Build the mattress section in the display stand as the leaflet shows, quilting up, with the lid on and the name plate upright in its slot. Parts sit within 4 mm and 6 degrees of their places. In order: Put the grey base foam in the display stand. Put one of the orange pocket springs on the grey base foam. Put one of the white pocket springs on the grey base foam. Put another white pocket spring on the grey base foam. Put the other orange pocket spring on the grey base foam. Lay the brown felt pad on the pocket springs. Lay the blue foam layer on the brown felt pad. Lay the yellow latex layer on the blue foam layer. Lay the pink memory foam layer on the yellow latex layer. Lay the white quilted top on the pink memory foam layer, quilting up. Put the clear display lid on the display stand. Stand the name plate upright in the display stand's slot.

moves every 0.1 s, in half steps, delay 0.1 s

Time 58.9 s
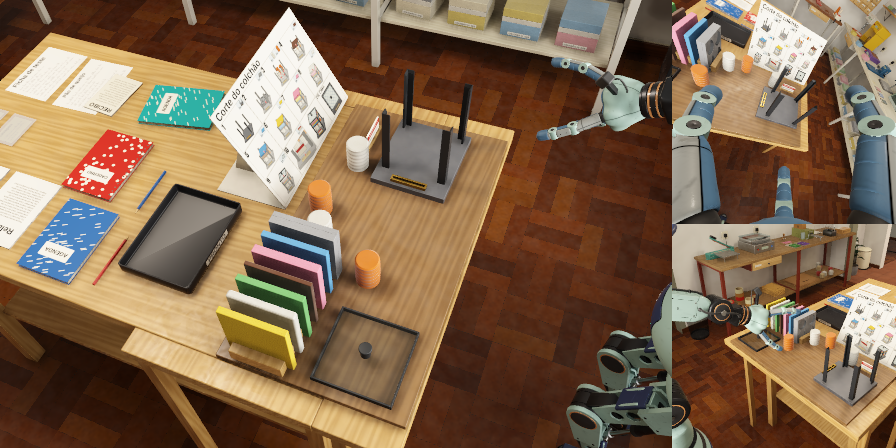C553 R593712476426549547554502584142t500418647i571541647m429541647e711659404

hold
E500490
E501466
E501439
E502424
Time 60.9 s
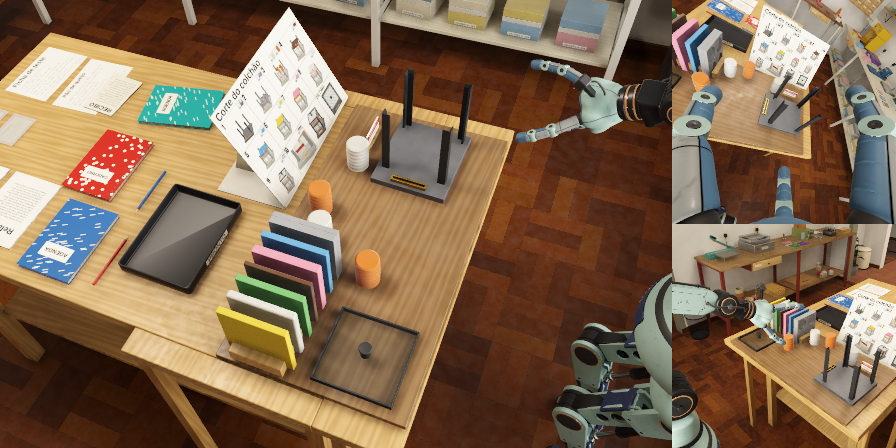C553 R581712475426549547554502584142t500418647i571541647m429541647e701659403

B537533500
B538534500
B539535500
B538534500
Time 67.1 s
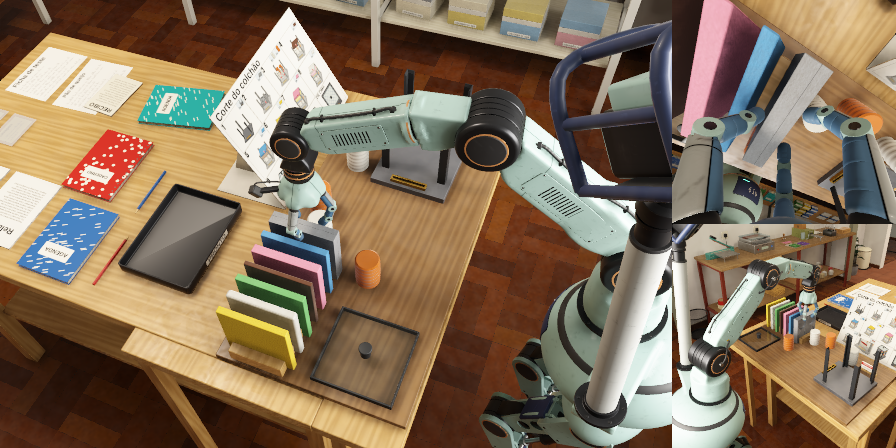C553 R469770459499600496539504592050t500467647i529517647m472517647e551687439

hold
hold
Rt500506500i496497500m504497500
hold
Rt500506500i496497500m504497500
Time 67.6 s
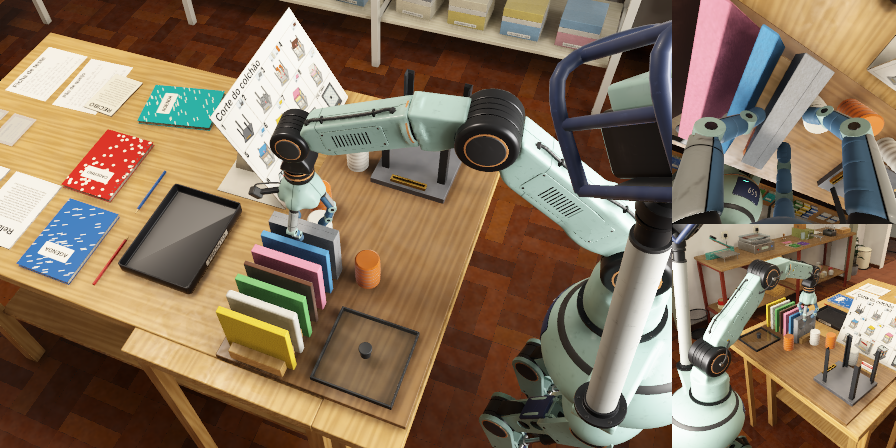C553 R469770459499600496539504592049t500467647i528516647m472516647e551687439

Rt500501500i495497500m505497500
Ri500500499m505497500
Rm505497499
Rt500501499m505497499
Rt500505498i496497499
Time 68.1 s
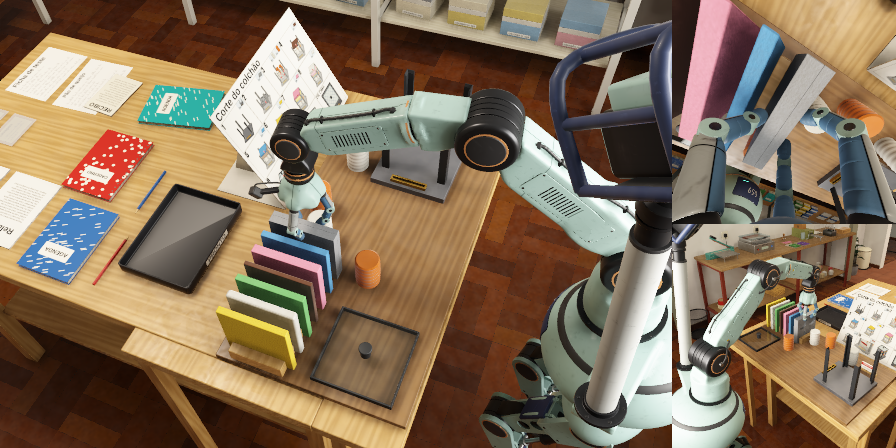C553 R469770459499600496539504592040t500470647i525514646m477513647e551687439

Rt500509497i491495498m507495497
Rt500510497i490494497m507495496
R500494500i493496498m506494497
R500470500i497496499
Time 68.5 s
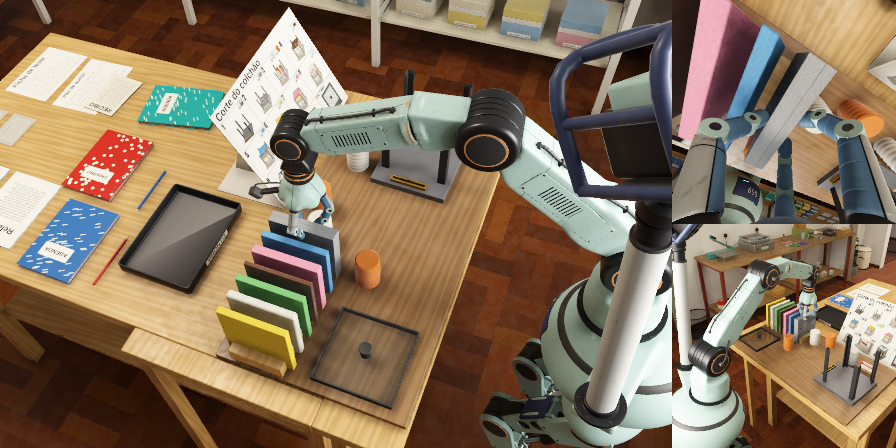C553 R469770459499600496539504592033t500473646i520513645m481512646e551687439

R500440500m503494498
R506418500505494504500i499496499
R516408504512488507500
R525418508518482509500
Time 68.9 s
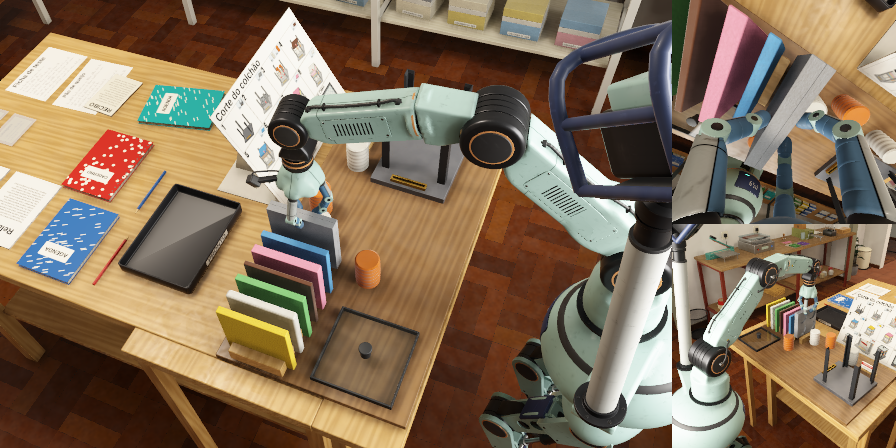C553 R469761459498600497539504592030t500474646i519512645m482511645e554684438

R534434511524478510500
R538450517528476511500
R538460524528478511500t500506498i497496499m503495498
R540466531528478511500
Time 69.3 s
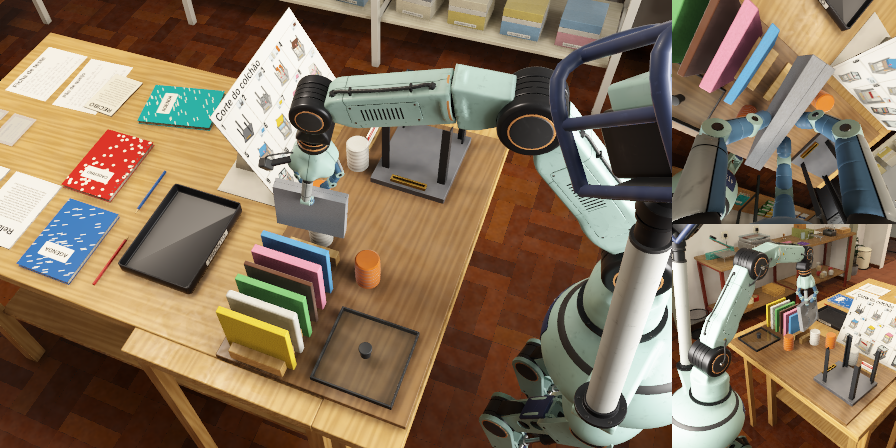C553 R476744462489598514523489597029t500475646i519511645m482510645e567671433

R540472535528478511500
R542478540529478509500
R543480543529478509500
R541482544529480509500
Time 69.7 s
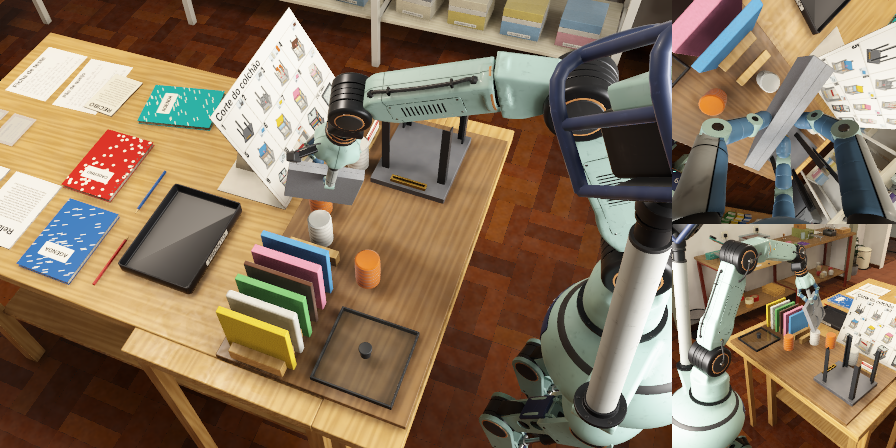C553 R485737470477592531509470595028t500475646i518510645m482510645e581662430

R542482547531480510500t500507498m503495499
R544482547531478510500
R546480548529478509500
R546480546529478509500
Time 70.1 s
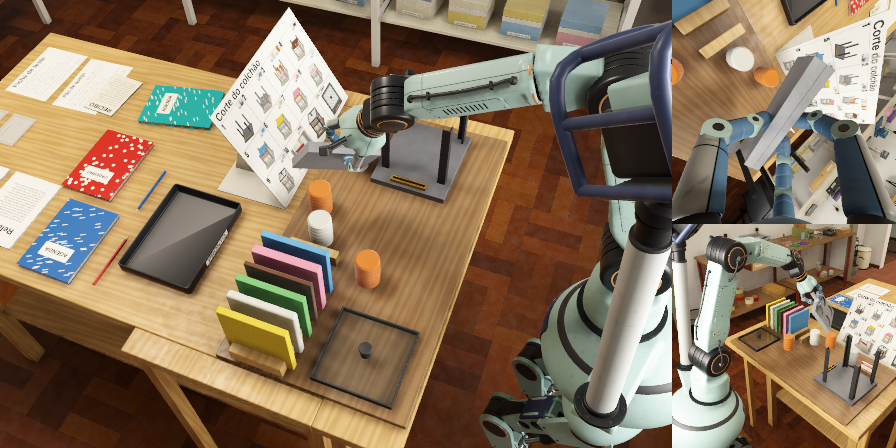C553 R492734479466583544499453588027t500476646i518510645m482509645e595657428

R544482545529476509500
R548482547527476508500
R551482550528478507500
R556484554528476507500
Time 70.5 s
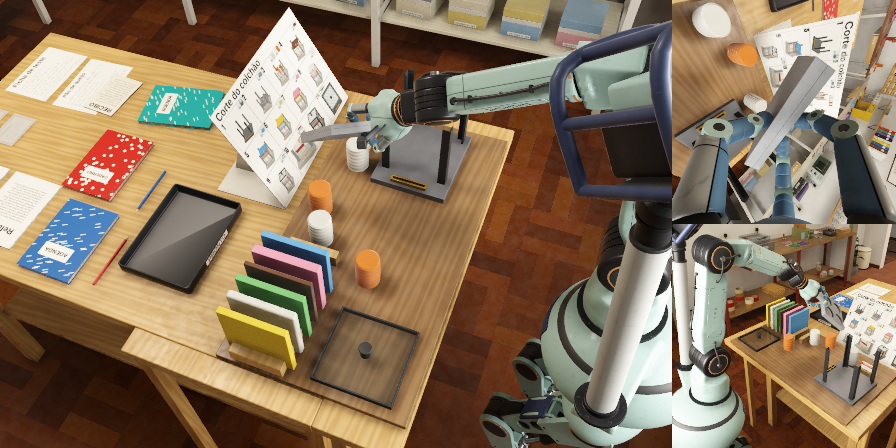C553 R503729491450568554487433573027t500476646i518510645m482509645e608654425

R560486556526476506500
R559488551522478504500
R553492545517482500500
R550494541513484499500
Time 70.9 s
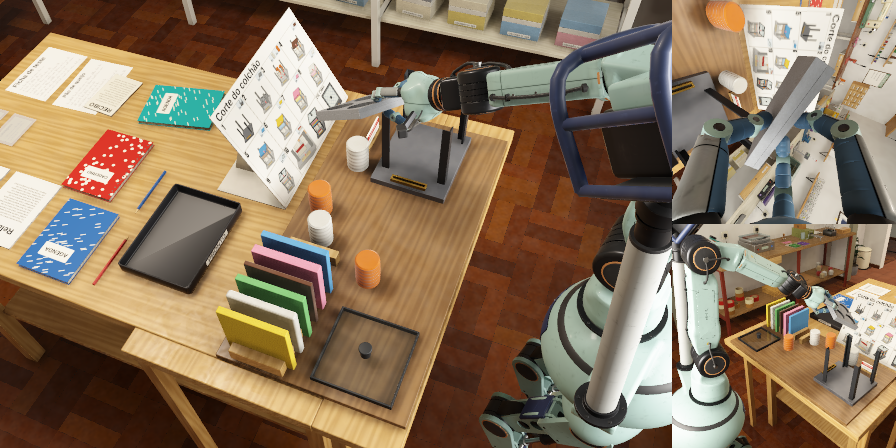C553 R515725502438555555478420556027t500477646i518510645m482509645e616653420

R559494547513480499500
R575494555517474496500
R585492563516472493500
R588490565514470492500i499496499m504496498
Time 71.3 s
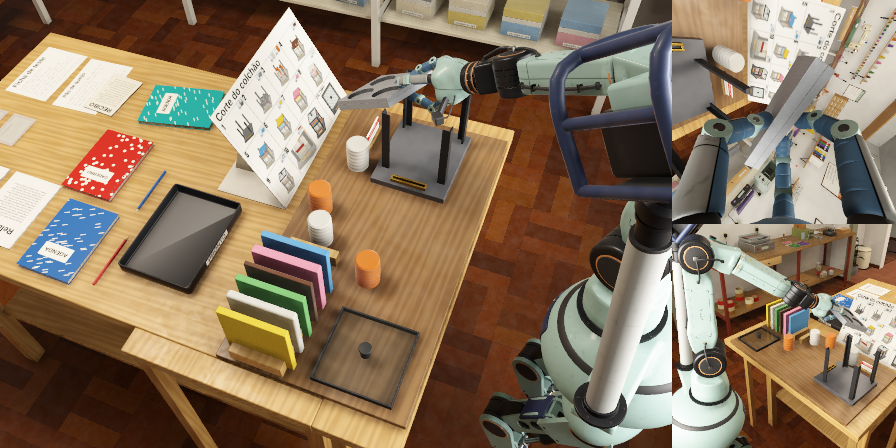C553 R528724512430550550469415542027t500477646i518510645m482509645e615653417

R589496563512470492500
R590506561512472492500
R570522547509480495500
R537538525505490498500
